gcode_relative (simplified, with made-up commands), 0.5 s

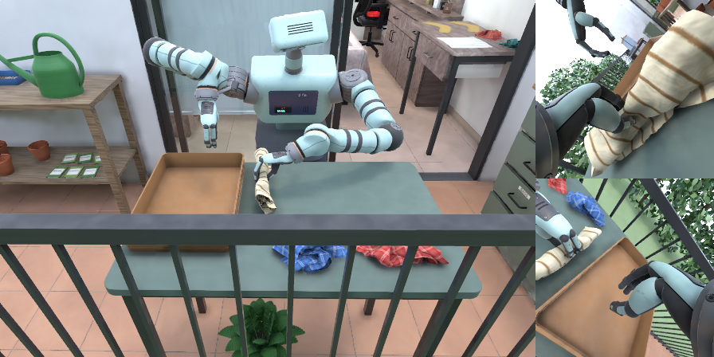R 559 -242 977, -10 0 -99, 99 -1 -10, 25, tips 13 21 105, 18 58 105, 3 57 105. L 607 -106 867, 22 -40 -89, -14 89 -44, 0, tips 14 -33 104, 18 -45 105, 3 -43 104. Base. Camera 1416 -46 1468, -81 -4 -59, -3 100 -2

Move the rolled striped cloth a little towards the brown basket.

T1 G91 G1 X0.0 Y0.0 Z0.0 A0.0 B0.0 C0.0 S24.3
T2 G91 G1 X0.3 Y14.6 Z-6.3 A2.8 B0.7 C0.1 S0.0
